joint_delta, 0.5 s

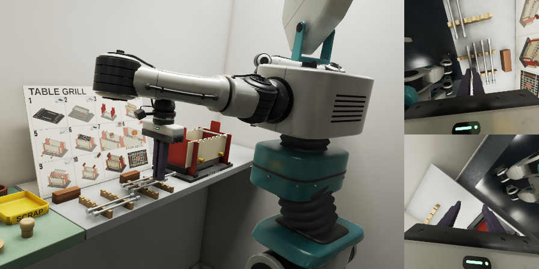R joints 114 51 -100 105 106 -94 8, 437 -239 184, 0 -1 -100, -71 70 -1, 66. L joints 106 73 -112 131 89 -82 -21, 330 294 52, -1 0 -100, 98 22 -1, 7. Torso joints 388. Base. Camera -435 818 397, 73 -65 -21, -64 -76 12

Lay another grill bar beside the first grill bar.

L554369595464628434388493 B500500500
